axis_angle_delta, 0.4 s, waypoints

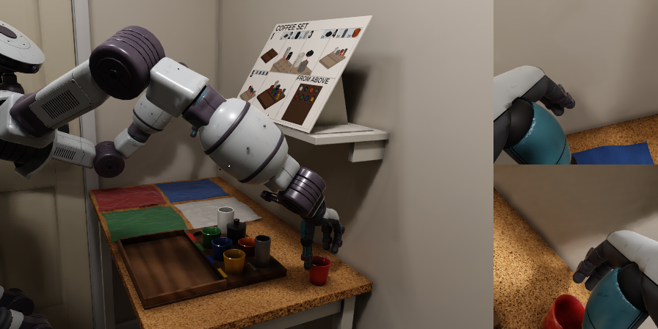R 601 -847 83, 12 1 -99, 99 7 12, 82, tips 21 7 153, 30 109 155, 5 109 155. L 839 -112 264, 0 0 -100, -100 0 0, 119, tips 21 13 152, 30 -130 154, 6 -130 154. Base. Camera -231 -1388 570, 69 68 -26, 71 -71 4

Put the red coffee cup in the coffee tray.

right position: 0.1 -0.1 -2.6; rotation: -0.72 -0.44 0.54 0.2; thumb: 0.0 0.0 0.0; index: 0.0 0.0 0.0; middle: 0.0 -0.1 0.0
left position: 0.0 0.0 0.0
